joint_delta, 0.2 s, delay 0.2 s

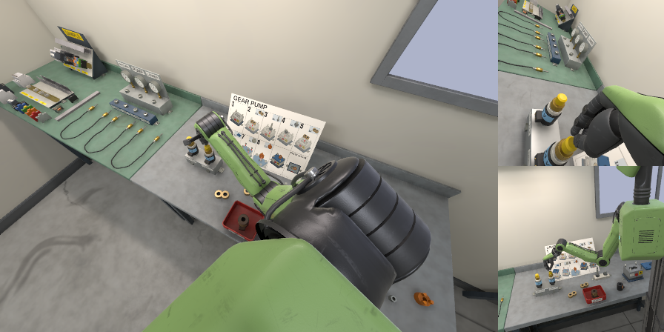R joints 18 11 100 -80 17, 582 -248 1072, 5 -1 -100, 96 -28 5, 0, tips 15 43 122, 24 53 125, 5 54 124, -10 42 59. Torso joints 917. Head -43 58. Camera 102 -48 1658, 39 -36 -85, -68 -73 0

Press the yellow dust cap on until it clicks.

R444516710435497551t500471502i499527500m501526501r500498507 E500500
